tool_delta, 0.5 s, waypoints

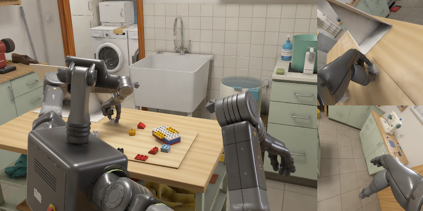R 235 455 688, 0 100 0, 87 0 49, 96, tips 15 -12 123, 21 106 124, 4 106 125, -13 107 122, -28 104 102. L -239 656 1506, 0 100 0, 81 0 -59, 14, tips 15 -27 124, 15 -68 125, 6 -44 68, -10 -40 61, -21 -40 55. Base. Camera 687, -1 36 93, 100 3 0

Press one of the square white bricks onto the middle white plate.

R500500500 L500507461500500502486t501479494i503522493m500499494r500499496l500499496 B500500500
